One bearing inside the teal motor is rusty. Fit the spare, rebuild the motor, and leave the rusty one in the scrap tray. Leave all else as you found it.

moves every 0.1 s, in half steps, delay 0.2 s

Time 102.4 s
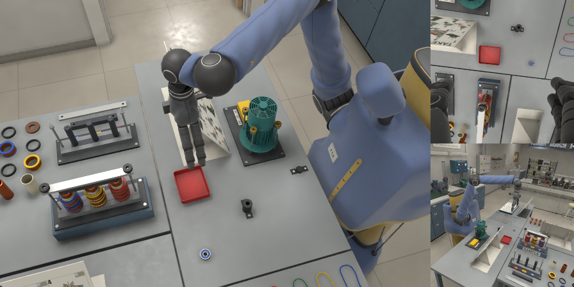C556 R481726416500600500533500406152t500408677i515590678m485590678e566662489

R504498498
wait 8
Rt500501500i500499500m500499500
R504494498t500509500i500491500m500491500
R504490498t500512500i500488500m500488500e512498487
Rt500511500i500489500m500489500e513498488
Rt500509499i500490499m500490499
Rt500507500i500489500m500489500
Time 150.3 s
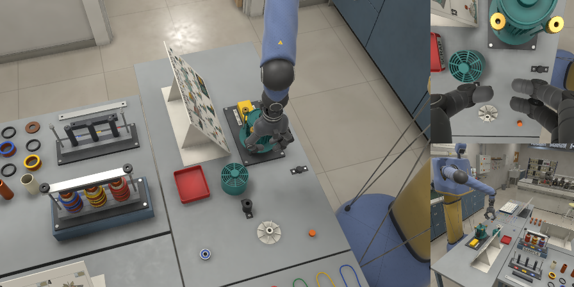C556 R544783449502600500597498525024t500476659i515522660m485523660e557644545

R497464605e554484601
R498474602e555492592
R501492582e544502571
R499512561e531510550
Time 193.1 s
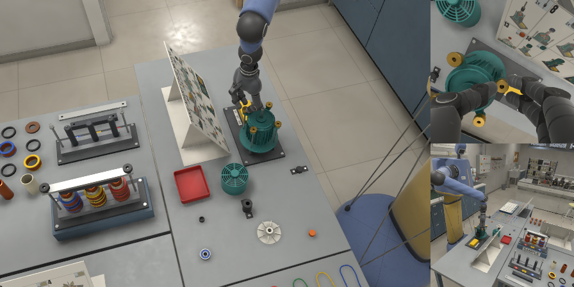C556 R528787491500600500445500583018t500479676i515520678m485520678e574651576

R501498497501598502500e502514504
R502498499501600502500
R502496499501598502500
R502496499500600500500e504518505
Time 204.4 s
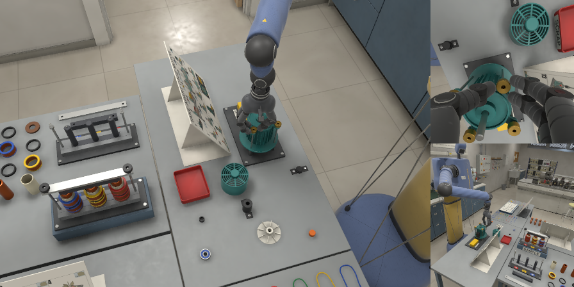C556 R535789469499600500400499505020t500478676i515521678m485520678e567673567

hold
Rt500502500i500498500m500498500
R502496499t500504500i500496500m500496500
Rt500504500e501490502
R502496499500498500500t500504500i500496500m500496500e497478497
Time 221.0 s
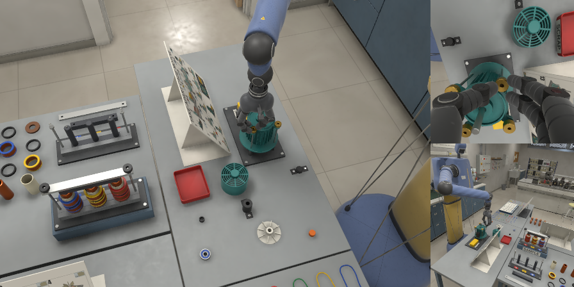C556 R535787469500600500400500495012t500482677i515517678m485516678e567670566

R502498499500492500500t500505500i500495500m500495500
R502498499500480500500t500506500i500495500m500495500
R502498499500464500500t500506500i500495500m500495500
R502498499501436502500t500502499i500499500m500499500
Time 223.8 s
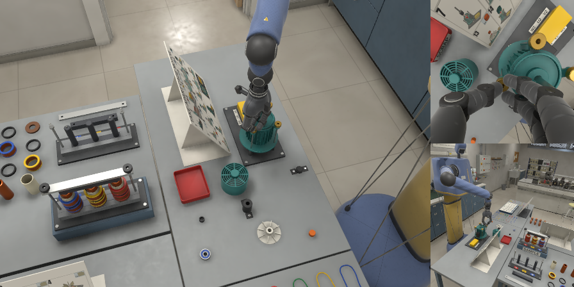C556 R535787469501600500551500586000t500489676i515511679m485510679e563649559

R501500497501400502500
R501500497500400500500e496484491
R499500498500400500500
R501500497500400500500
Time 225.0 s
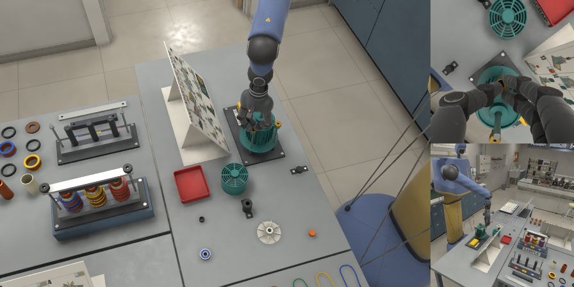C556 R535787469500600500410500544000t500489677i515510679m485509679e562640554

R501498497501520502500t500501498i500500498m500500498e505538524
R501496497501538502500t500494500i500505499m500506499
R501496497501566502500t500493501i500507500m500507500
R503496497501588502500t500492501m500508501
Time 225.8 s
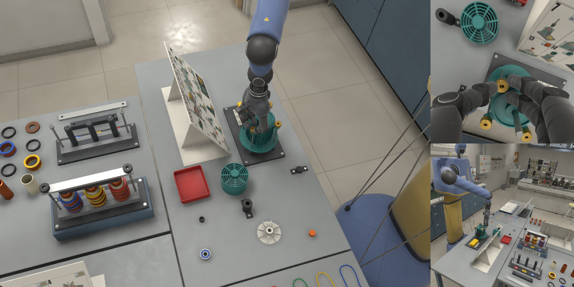C556 R535787469500600500462500592014t500481677i515517678m485517678e563649559

R502498499501598502500
R501498497501598502500
R504500498500600500500e505522511
R504496498500600500500
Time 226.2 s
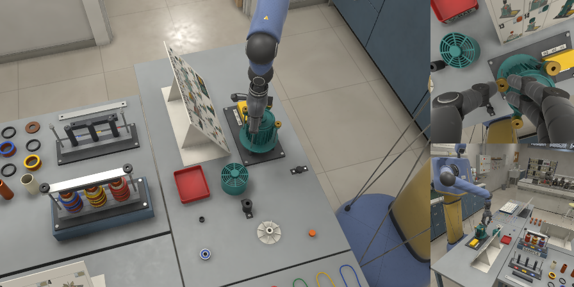C556 R535787469500600500531500595013t500481677i515517678m485517678e563653561

R502496499500600500500
R502498499500600500500
R502498499502596499500e499504498
R503498497502592499500
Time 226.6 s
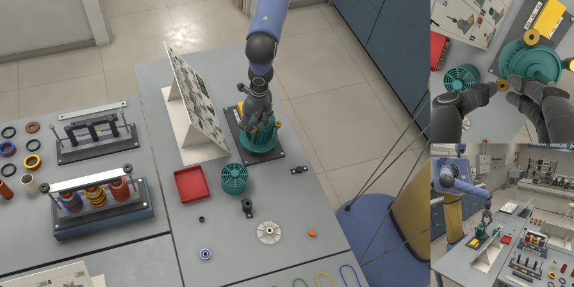C556 R535787469500600500586500550013t500481677i515517678m485517678e564657563

R502496495501594502500e501504502
R504496498501594502500
R502496499500596500500
R504498498500598500500
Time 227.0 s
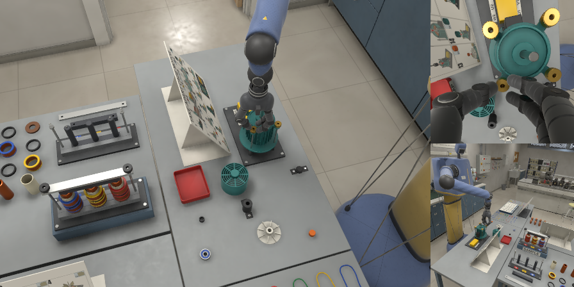C556 R535787469500600500599500484013t500481677i515517678m485517678e564657563

R502498499500598500500
R504498498500600500500
R502498499502600499500e501510502
R504498498502598499500
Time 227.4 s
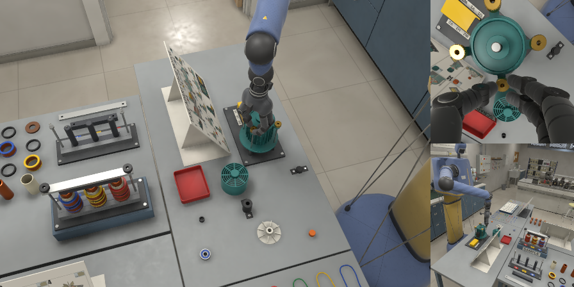C556 R535787469500600500564500423013t500481677i515517678m485517678e565662565

R501496497500600500500e502510504
R504496498500598500500
R502496499501598502500
R502498499501598502500e505518507
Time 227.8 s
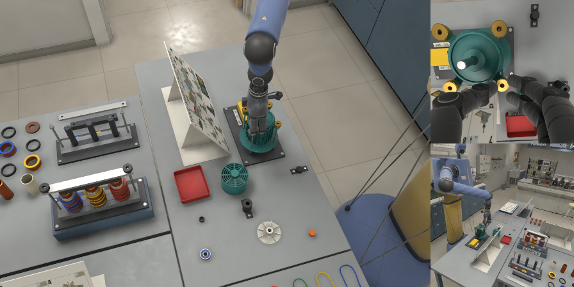C556 R535787469500600500498500400013t500481677i515517678m485517678e565664565

R504498498500600500500
R503498497500598500500e502512504
R504502498500598500500
R502498499500600500500
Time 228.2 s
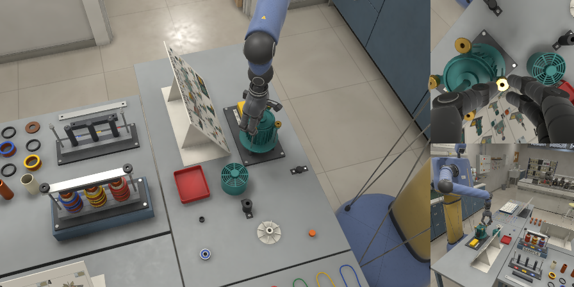C556 R535787469500600500433500426013t500481677i515517678m485517678e566667566

R502496499500600500500e503512503
R504500498500574500500
R503498497501536502500
hold
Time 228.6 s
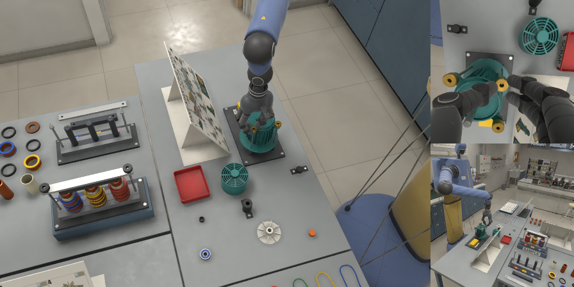C556 R535787469500600500401500487013t500481677i515517678m485517678e566669566

hold
Rt500501500i500499500
Rt500505500i500494500m500496501e501496502
R501496497500498500500e496484495
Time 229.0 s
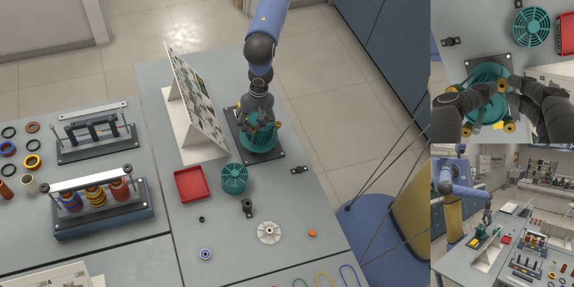C556 R535787469500600500400500496013t500481677i515517678m485517678e566670566

R503496497500496500500t500500499i500494500m500495500e495480493
R501496497500492500500i500494500m500494500e496484495
R502498499500480500500t500498500i500495500m500494500e500490500
R502498499500464500500m500494500
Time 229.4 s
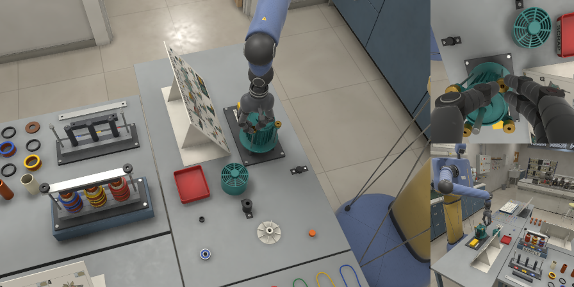C556 R535787468500600500400500492005t500483676i515510678m485512678e565666565

R503496501500438500500t500503500i500498499m500498499
R504500500500414500500t500509497i500494497m500495497e500492500
R504496498500402500500t500512496i500491496m500493496
R504496498500400500500t500510496e497484497
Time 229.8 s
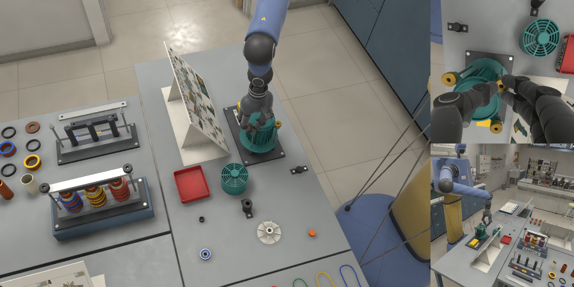C556 R535787469500600500412500453001t500485676i515509679m485508678e565664565

R504498498500400500500
R504498498500400500500
R504498500500402500500e498484494
R504498500500402500500
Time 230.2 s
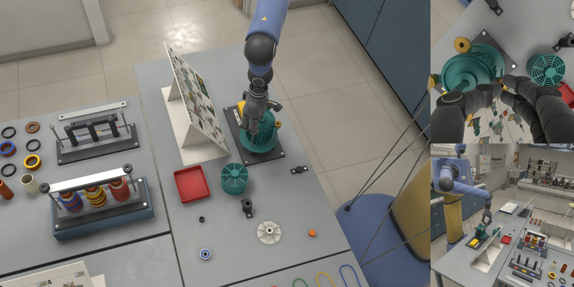C556 R535787468500600500465500406000t500488675i515509679m485507677e565661564

R502498499500402500500
R503498501500402500500e498486494
R503498501500404500500
R502498499501406502500e499500498
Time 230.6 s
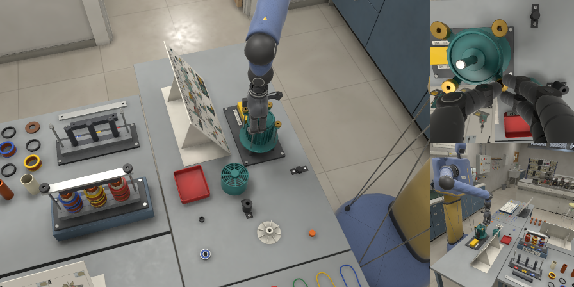C556 R535787468500600499535499406000t500488675i515509679m485508678e564657563

R502498499501406502500
R500498500500404500500
R500498500500402500500
R500498500501400502500e496484491
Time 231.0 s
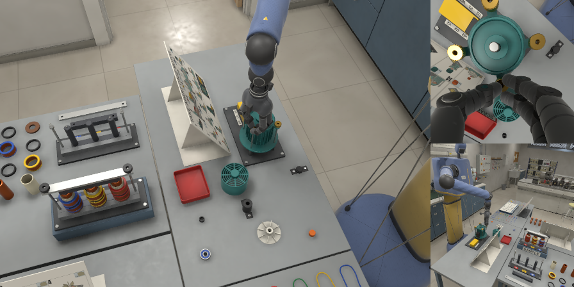C556 R535787468500600499587499450000t500488675i515509679m485508678e564656562

R500498500501402502500
R500498500501400502500
R500498500500402500500e497482493
R500498500500400500500
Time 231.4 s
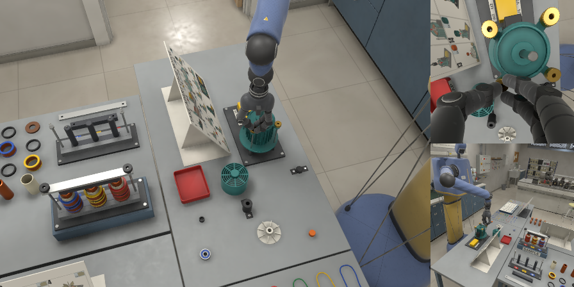C556 R535787469500600500598500519000t500489675i515509679m485508678e563653561

R499498498501402502500
R499498498499400503500e498484494
R499498498498402501500
R499498498498402501500e498480490
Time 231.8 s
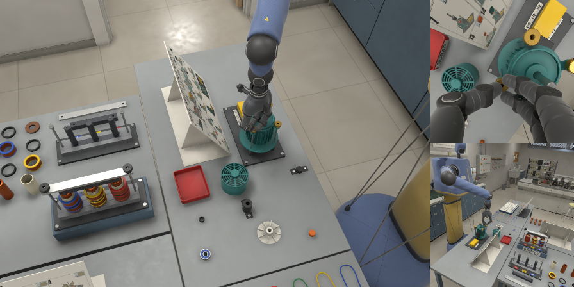C556 R535787469500600500561500579000t500488675i515509679m485508678e563648559

R499498498501400502500
R500498496501400502500
R500498496498402501500e497480488
R500498496498400501500
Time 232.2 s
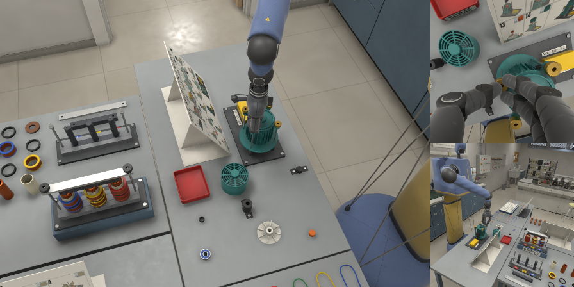C556 R535787469500600501494499600000t500488675i515509679m485508678e562644556

R500498496500400500500
R500498496500402500500
R502498495498402501500e498484490
R502498495498426501500
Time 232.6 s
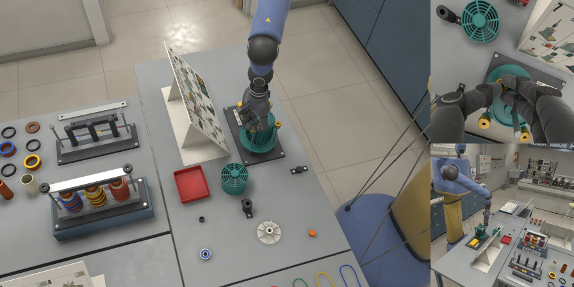C556 R535787469500600501429500571000t500488675i515509679m485508677e561639554

R502498495500466500500
R502498495500492500500
hold
hold
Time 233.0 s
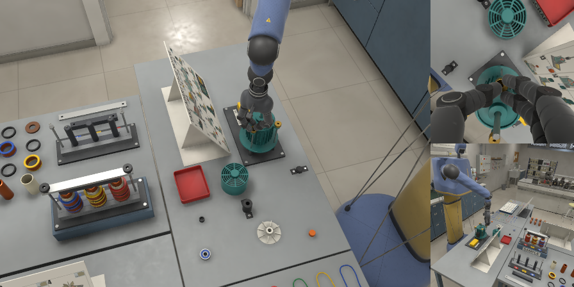C556 R535787469500600500410500543000t500488675i515509679m485508677e561637552

Rt500505498i500493496m500496498
R502496495500504500500t500498500i500501498m500504499e502514510
R504496494500516500500t500491501i500510499m500511500e505536522
R503494497500530500500t500489502i500512500m500513501e509560537
R504498498500554500500m500511502e509562537
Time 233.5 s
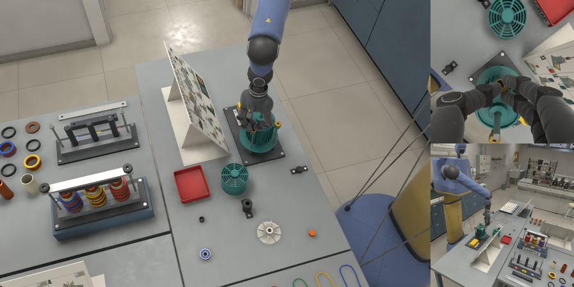C556 R535787469500600500412500547002t500486675i515510677m485511677e561639554

R502504499501578502500m500506501
R503506497501594502500m500502500
R503502497501598502500
R503498497501598502500e503522507
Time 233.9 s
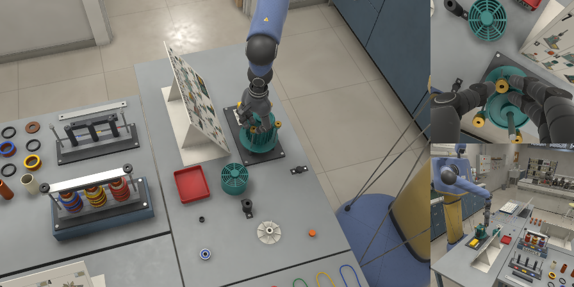C556 R535788469500600500446500584021t500478677i515521678m485521678e562649559

R504498498500598500500
R503496497500598500500
R502496499502598499500e502520504
R502498499502598499500
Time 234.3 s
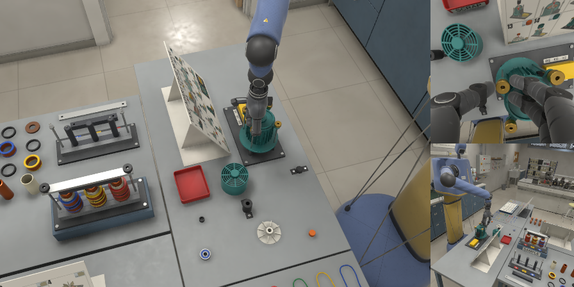C556 R535788468500600500515500599021t500477677i515521678m485521678e563654561

R501498497500598500500e503518507
R502496499501598502500
R502498499503594501500e500508504
R504500498502592499500e500506500
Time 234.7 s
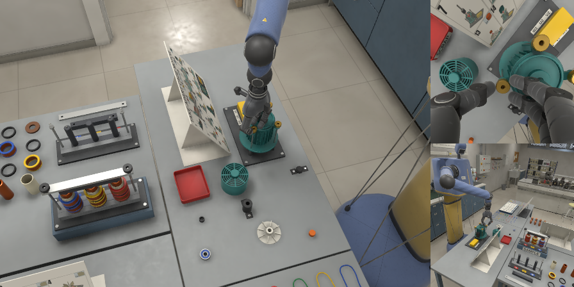C556 R534787468500600500576500565021t500477677i515521678m485521678e564657562

R501496497500594500500
R504500500500598500500e506518510
R500494500500600500500
R502496499500598500500
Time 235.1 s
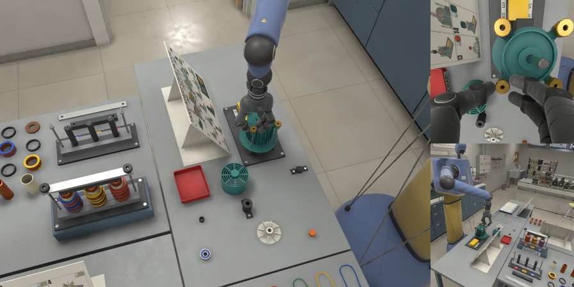C556 R535788469501600500600499502021t500477677i515521678m485521678e564659563

R504498498500600500500e505522511
R502496499500600500500
R502498499502598499500
R504500500502598499500
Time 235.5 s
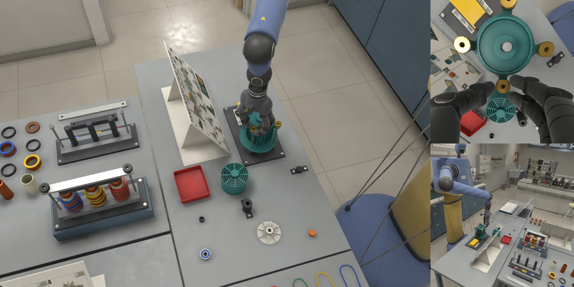C556 R534788469501600499577499436021t500477677i515521678m485521678e565662565

R504496500500600500500e506512510
R504498500500598500500
R504496498501600502500
R506496498500598500500e505516507
